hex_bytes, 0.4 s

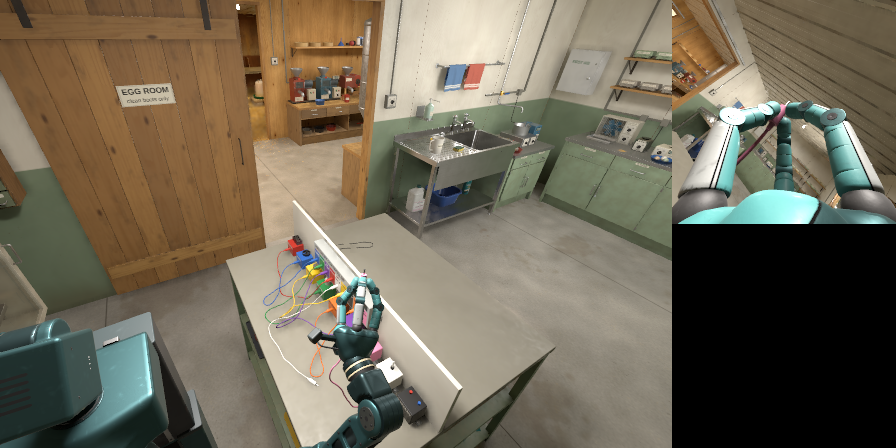R 72 483 484, 14 -59 79, 81 -40 -44, 10, tips 0 -14 152, 10 5 151, -13 7 153. Base. Camera 1943, 2 56 83, 100 -3 0

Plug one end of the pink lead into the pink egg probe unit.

803807805800800800FFF800800800800800800800800800800800800
